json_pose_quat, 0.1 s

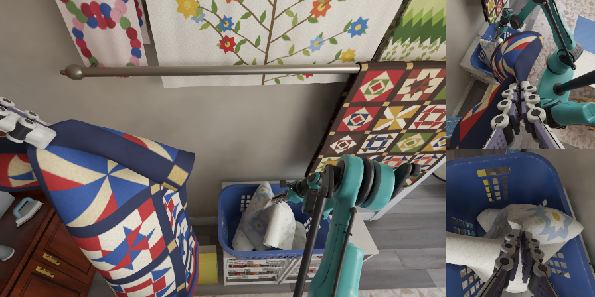R 568 -266 419, 24 45 -86, 90 -43 3, 3. L 246 210 1145, 11 -56 -82, -83 -50 23, 2. Head -2 46. Camera 55 -3 1306, 69 -2 -72, -3 -100 0
{"right": {"position": [0.568, -0.266, 0.419], "rotation": [0.128, -0.814, -0.519, -0.228], "gripper": 0.003}, "left": {"position": [0.246, 0.210, 1.145], "rotation": [0.235, 0.846, -0.440, 0.188], "gripper": 0.002}, "head": [-0.029, 0.800]}

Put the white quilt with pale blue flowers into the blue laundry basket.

{"right": {"position": [0.568, -0.266, 0.350], "rotation": [0.146, -0.815, -0.520, -0.210], "gripper": 0.006}, "left": {"position": [0.263, 0.192, 1.143], "rotation": [0.227, 0.845, -0.440, 0.201], "gripper": 0.000}, "head": [-0.026, 0.803]}
